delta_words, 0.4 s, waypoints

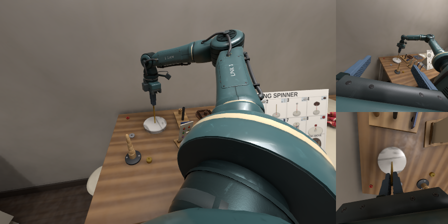R -79 309 540, 0 100 0, 51 0 -86, 7. L -422 70 -19, 33 14 93, 94 3 -34, 110. Base. Head -55 35. Camera 1336, 0 57 82, 100 0 0

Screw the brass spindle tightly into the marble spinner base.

R down 1 cw 39 close 2 L right 0 B500500500 E501500
